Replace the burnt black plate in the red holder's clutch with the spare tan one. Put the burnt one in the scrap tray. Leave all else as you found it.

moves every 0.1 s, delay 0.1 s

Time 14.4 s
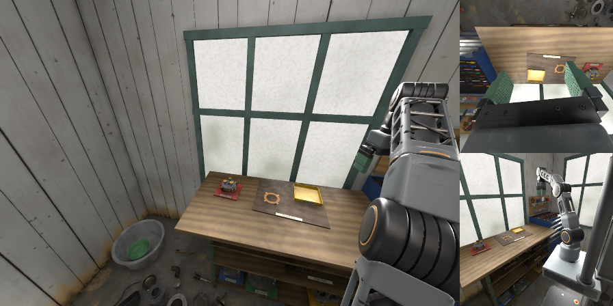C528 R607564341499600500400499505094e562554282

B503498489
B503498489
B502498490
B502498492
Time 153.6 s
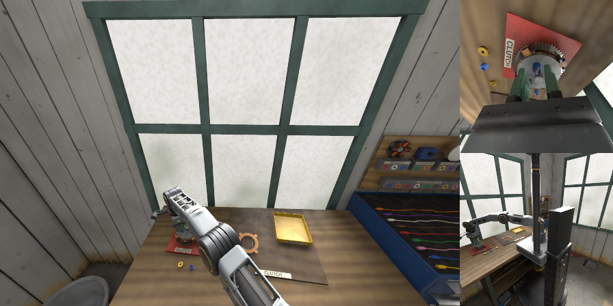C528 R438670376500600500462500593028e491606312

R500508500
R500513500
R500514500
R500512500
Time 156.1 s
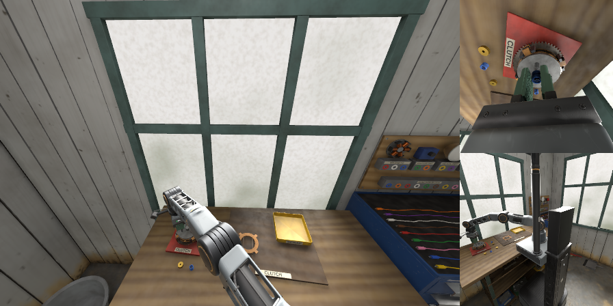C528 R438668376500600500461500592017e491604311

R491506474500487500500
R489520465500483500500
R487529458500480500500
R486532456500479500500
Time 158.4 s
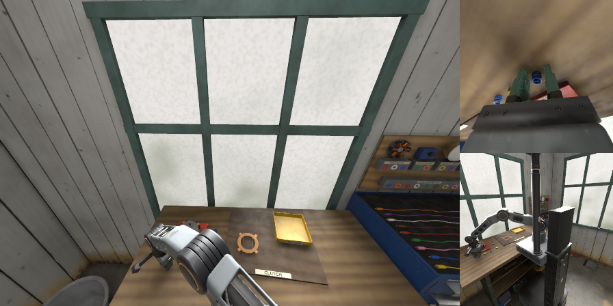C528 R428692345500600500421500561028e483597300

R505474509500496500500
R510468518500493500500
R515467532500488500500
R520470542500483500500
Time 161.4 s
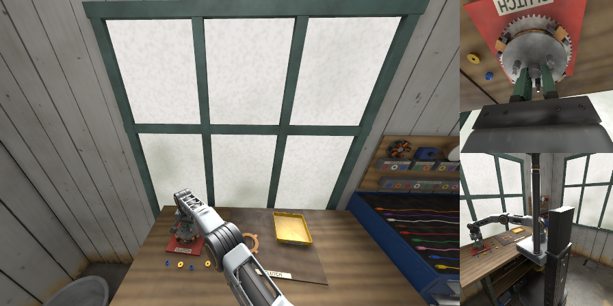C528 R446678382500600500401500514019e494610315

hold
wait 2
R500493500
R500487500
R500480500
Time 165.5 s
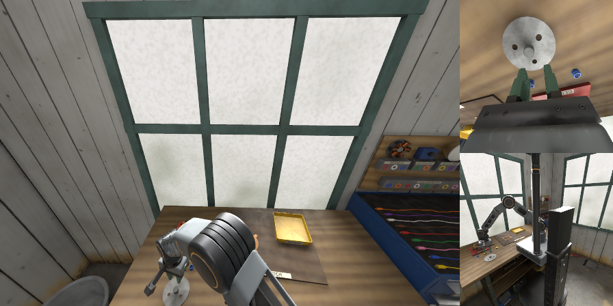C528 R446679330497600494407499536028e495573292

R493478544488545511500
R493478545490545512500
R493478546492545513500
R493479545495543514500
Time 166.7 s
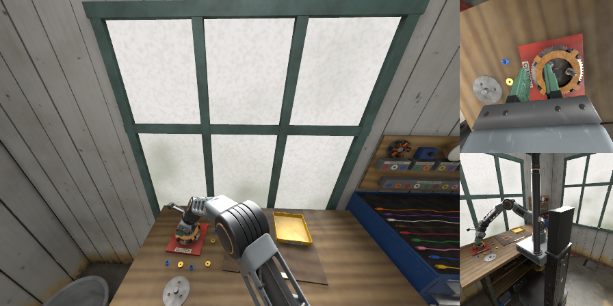C528 R440668369450586507514500599028e505578306

hold
hold
R500507499500499500492
R500514499
R500522499
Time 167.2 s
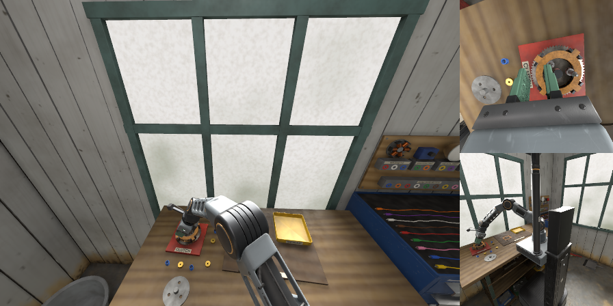C528 R440670368450586507513500599028e504578307

R500524500
R500520500
R500513500
hold
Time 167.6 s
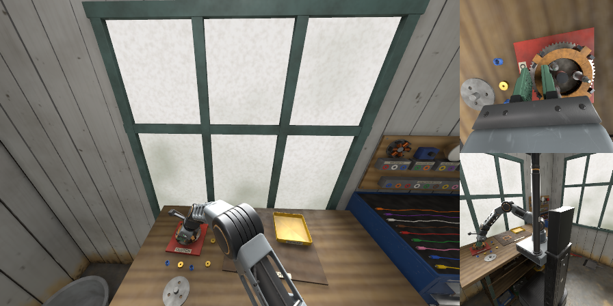C528 R440678368450586507513500599020e503583309

R501502500
hold
hold
R500500500500500500480
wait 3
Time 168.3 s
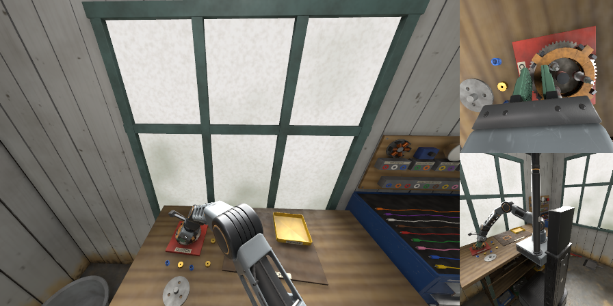C528 R440679368450586507513500599020e502584309

hold
hold
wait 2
R500493500
R500485500
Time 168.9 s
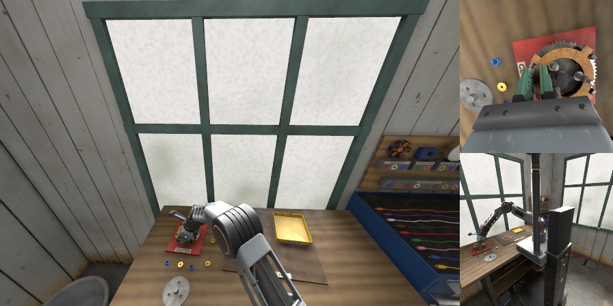C528 R440679368450586507513500599014e502584309

R500472500
R500464499
R498464496
R494470490
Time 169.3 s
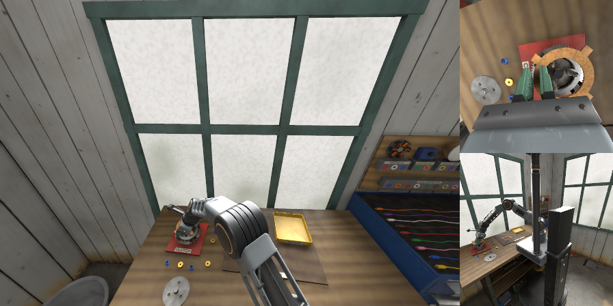C528 R440667368450586507513500599014e504579306

R485486479
R477501468
R471513458
R467517454
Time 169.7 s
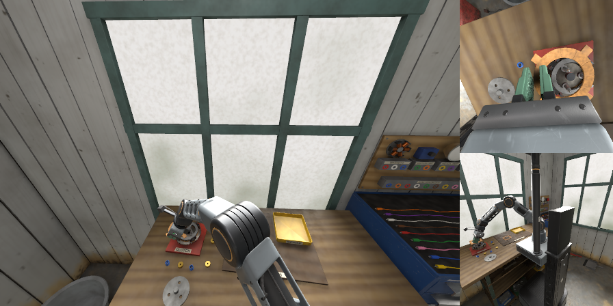C528 R433663358450587507513500599014e503573301

R466520452
R467522452
R468524452
R469525453
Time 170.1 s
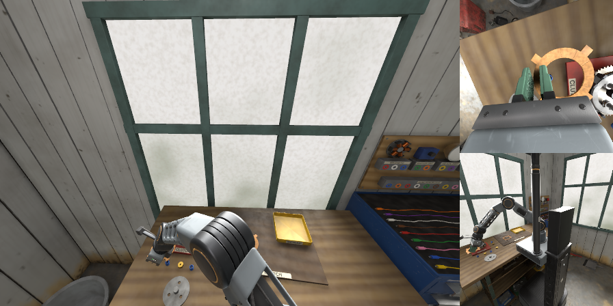C528 R419672338450587507513500599014e495574293

R470526456
R473527461
R481528473
R490527486
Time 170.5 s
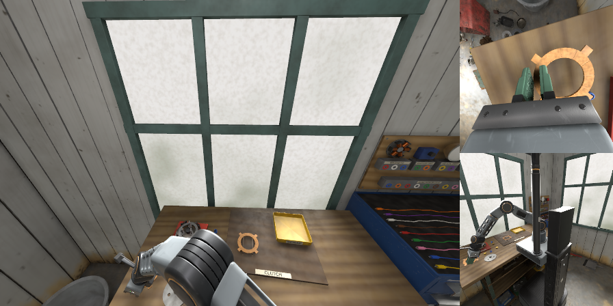C528 R407683321451587507513499599014e485580287

R497522496
R499514499
R500506500
hold
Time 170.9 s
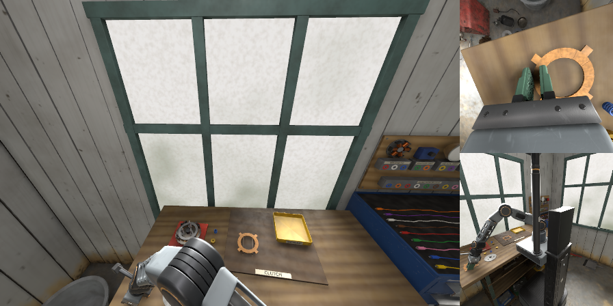C528 R405691318450587507513500599014e480586287

hold
R501500501500500500510
R501500500500500500505
hold
hold
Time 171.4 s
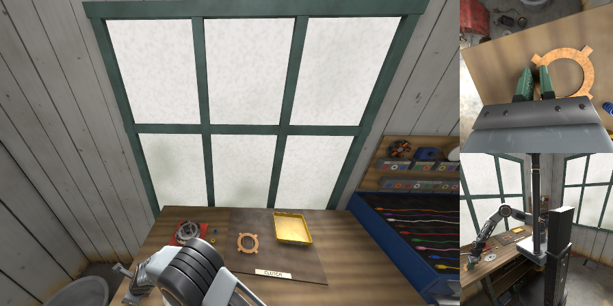C528 R405691319450587507513500599018e480586287

hold
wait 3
R501493501
R502485504
R509476514
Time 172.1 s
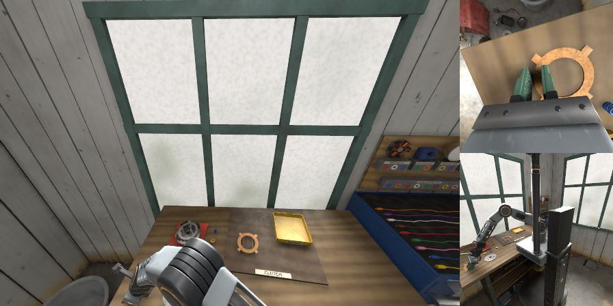C528 R405691319450587507513500599019e481586287

R518472525
R526472537
R531475544
R533476548
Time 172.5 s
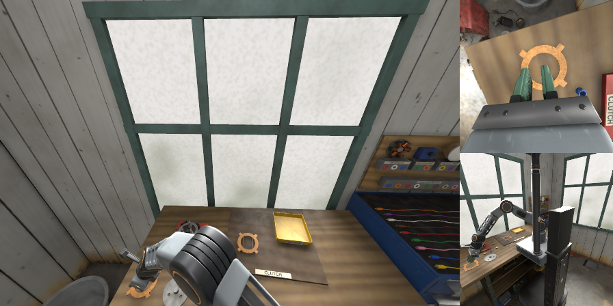C528 R414679331450586507513500599019e490577292

R533477548
R533477548
R533478548
R531478546
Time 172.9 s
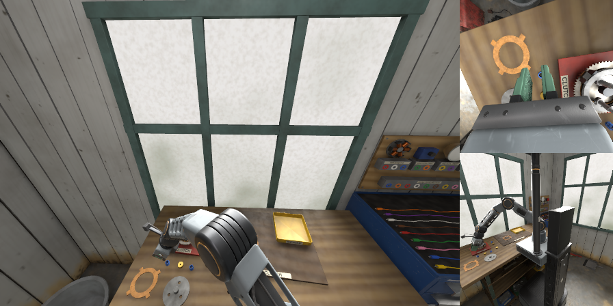C528 R428669350450586507513500599019e500574299

R529481541
R523492532
R516504524500501499500
R508512513
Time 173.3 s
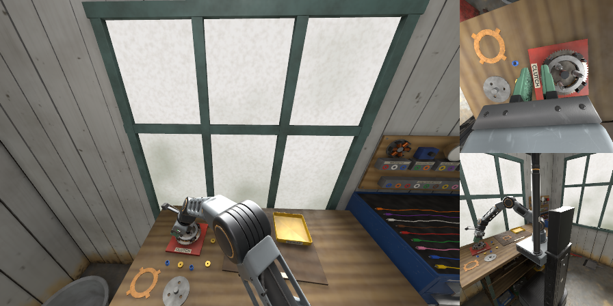C528 R438663365450586507513500599019e504575303

R503513505
R501509501
hold
R500501500
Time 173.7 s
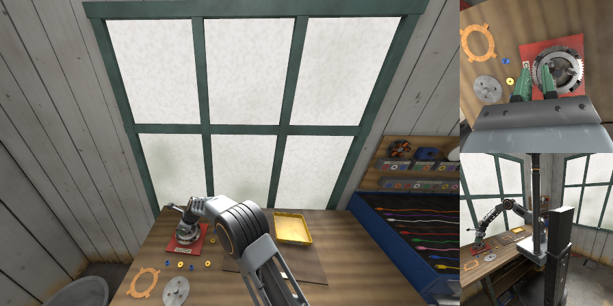C528 R440668368451587507514500599019e504578306

hold
R500501499500500500497
R500507500
R500515500
R500522500
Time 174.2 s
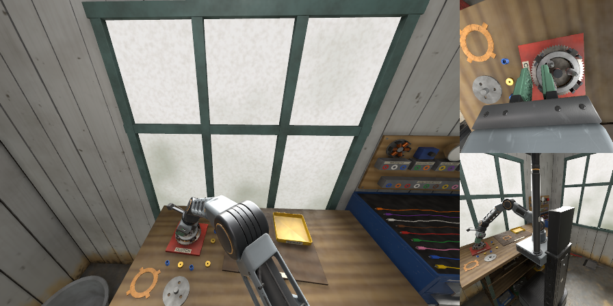C528 R440670368451587507514500599016e504580307

R500525500
R500521500
R500514500
R500506500
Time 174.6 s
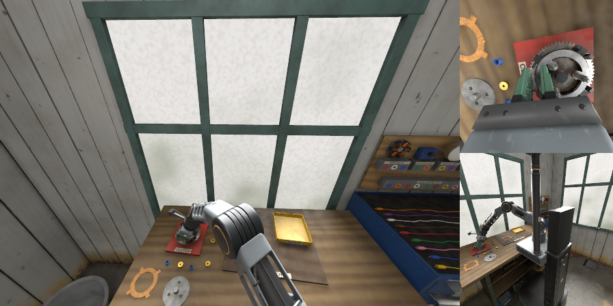C528 R440678368451587507514500599016e502584309

R501502500
hold
hold
R500500500500500500483
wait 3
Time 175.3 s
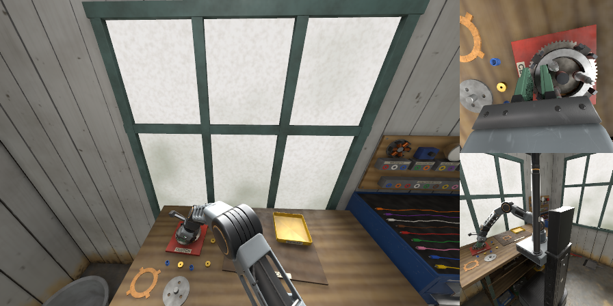C528 R440680368451587507514500599016e502584310

hold
hold
hold
hold
R500496500
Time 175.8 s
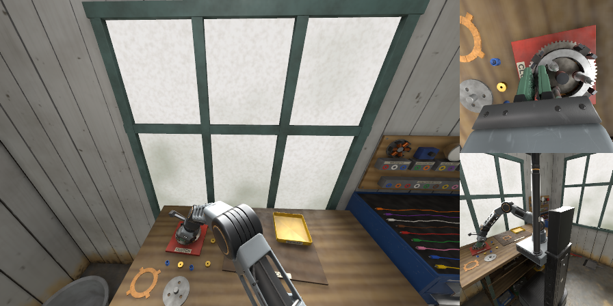C528 R440680368451587507514500599010e502584309

R500491500
R500487500
R500485500
R500485500
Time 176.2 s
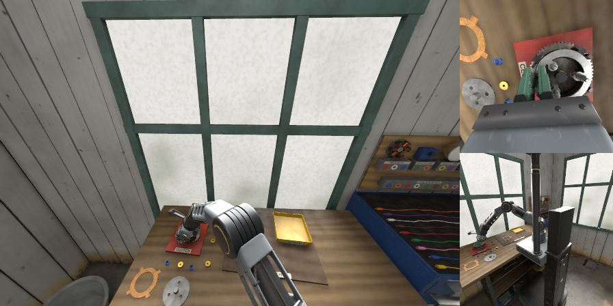C528 R440676368451587507514500599010e503583309

R500483500
R501477500
R501471498
R505473492
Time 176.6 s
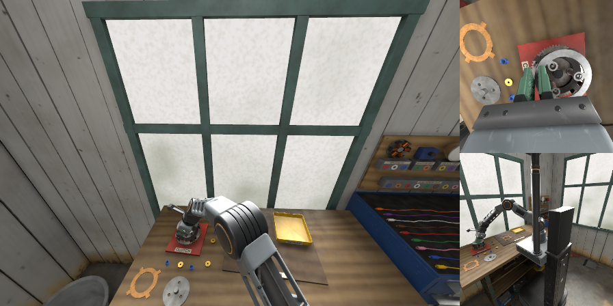C528 R440666368451587507514500599010e505577306

R509481484500499500500
R516496472
R523510461500500500500
R528519453
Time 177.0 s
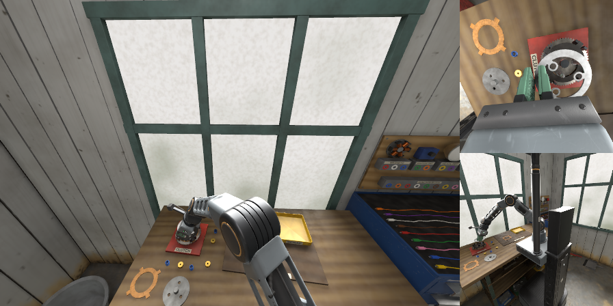C528 R445663360450587507513500599010e508570301

R530521450
R530522448
R530522448
R531522448
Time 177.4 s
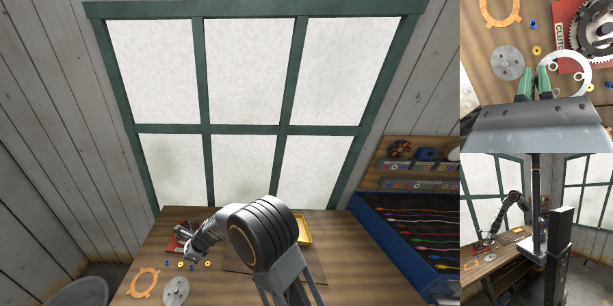C528 R459672336450586507514500599010e513561291

R530522449
R528522451
R525524457
R518527470
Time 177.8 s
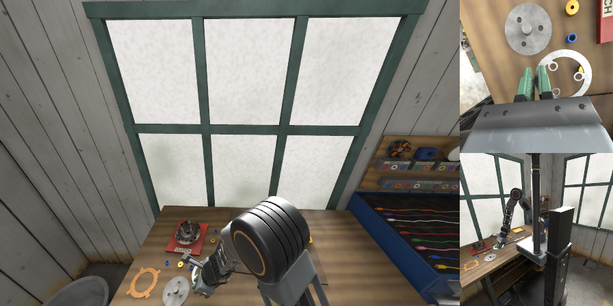C528 R469680318450587507514500599010e514559288

R510528484500501500500
R504523494
R501515498500500500500
R500506500
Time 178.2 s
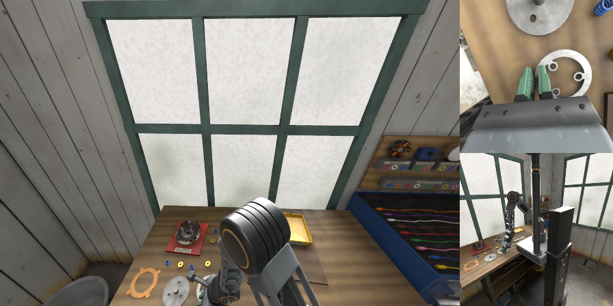C528 R473691311451587507514500599011e508565294

hold
hold
R500502501500500500510
R500502501500500500507
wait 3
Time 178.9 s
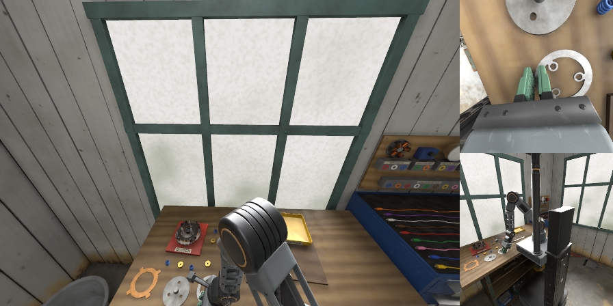C528 R473691311450587507514500599014e508565294

hold
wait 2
R499495500
R497487502
R493478511
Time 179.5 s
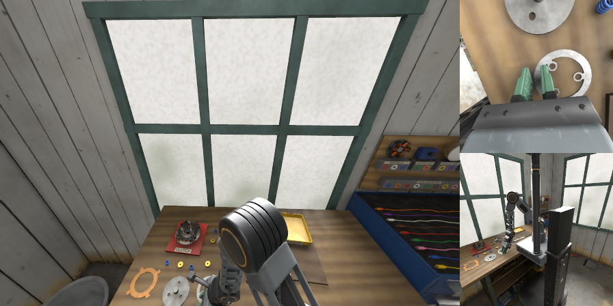C528 R473690311451587507514500599018e510563292

R488474522
R481475535
R475477543
R472479547
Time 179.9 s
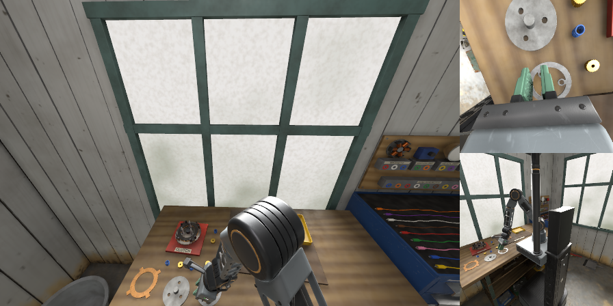C528 R468681320450587507514500599018e513560290

R472480548
R473480547
R473479547500500500500
R473479547
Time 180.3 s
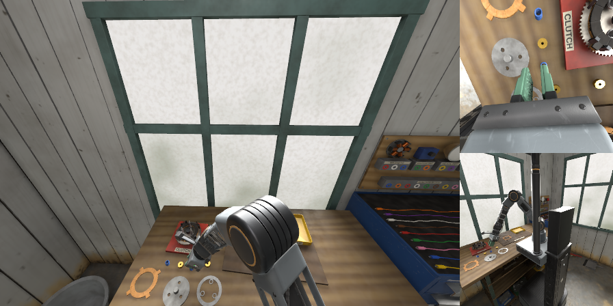C528 R457673339451587507514500599018e512563293

R473480546
R475482543
R478485538
R483496530
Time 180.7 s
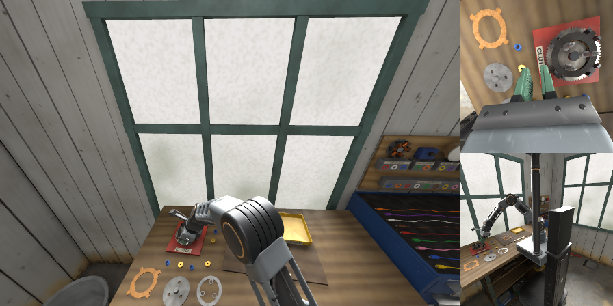C528 R445664361451587506514500599018e507571302

R488507521501499500500
R494513511
R497512504
R500508501
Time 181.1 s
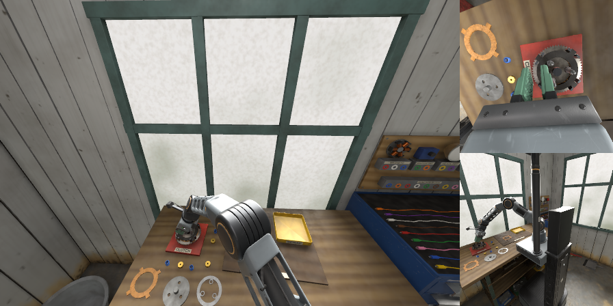C528 R440666368451587506513500599018e505577305

R500503500
hold
hold
R500508500500500500503
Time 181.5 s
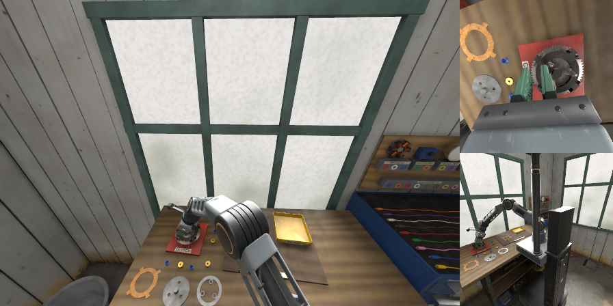C528 R440668369451587507513500599018e504578306

R500517500
R500525500
R500527500
R500522500
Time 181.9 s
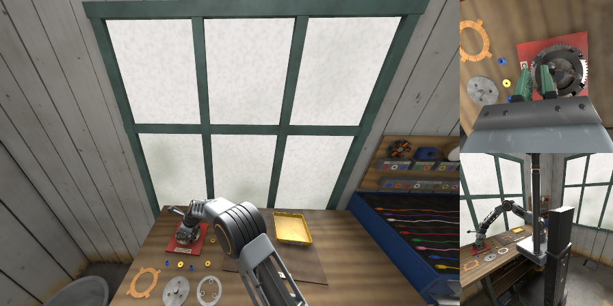C528 R440674368451587507513500599021e503581308

R500515500
R500507500
hold
hold
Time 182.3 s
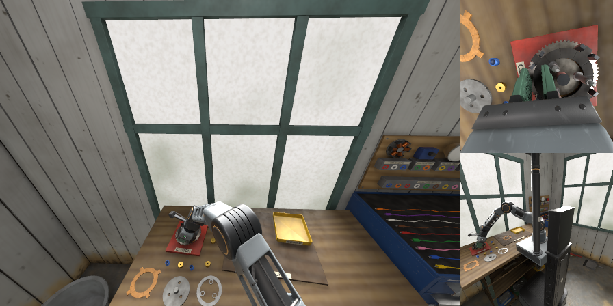C528 R440681368451587507513500599021e502585310

R501499500500500500479
hold
hold
R500500500
hold
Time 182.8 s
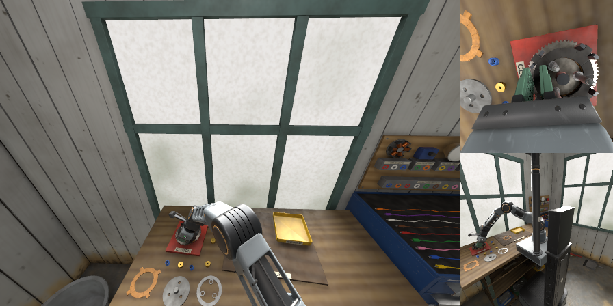C528 R440681368451587507513500599014e502585310

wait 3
R500494500
R500487500
R500479500500500501500
R500474500
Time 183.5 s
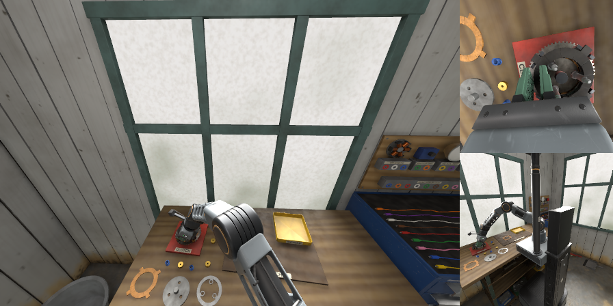C528 R440676368450587507513500599014e503582309

R501465500
R504461500
R515468501
R527480502
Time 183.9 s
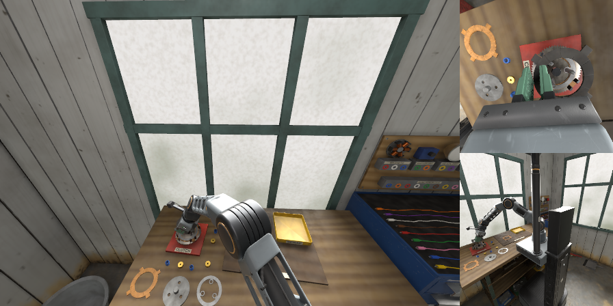C528 R441663369450586507513500599014e505577306

R541493503
R552501504
R559505505
R560506505
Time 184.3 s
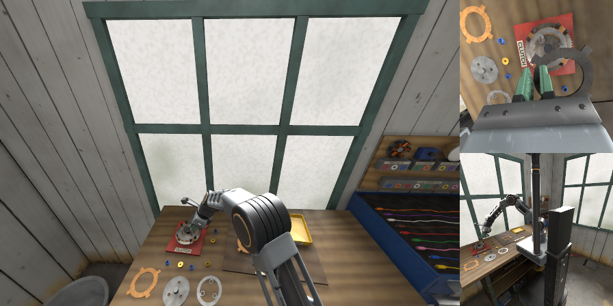C528 R460661370450586507513500599014e514570304

R560506504500500499500
R560506504
R561506505
R561506505
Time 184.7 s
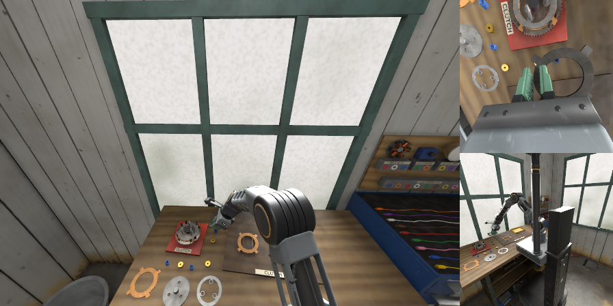C528 R485663371450586507513500599014e525566305

R561506504
R561505504
R561506505
R561506505
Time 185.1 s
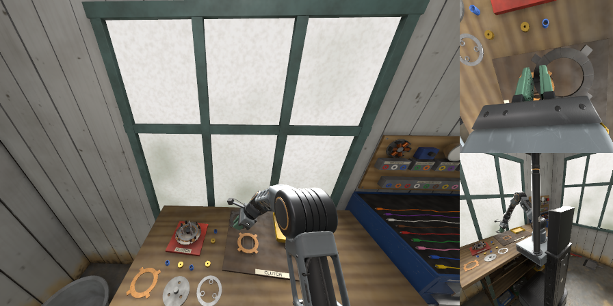C528 R510665373450586507513500599014e536566306

R560506505
R560505504
R560506504
R561506505
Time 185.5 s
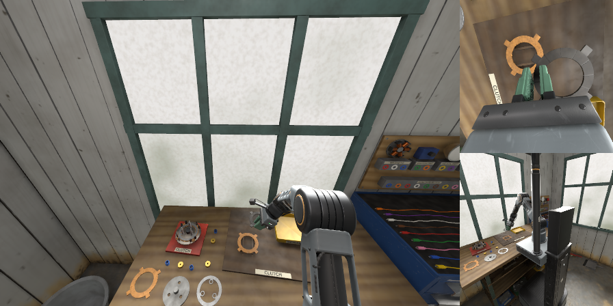C528 R535667374450586507513500599014e548568308

R560506505
R560505504500500499500
R559505504
R555507504
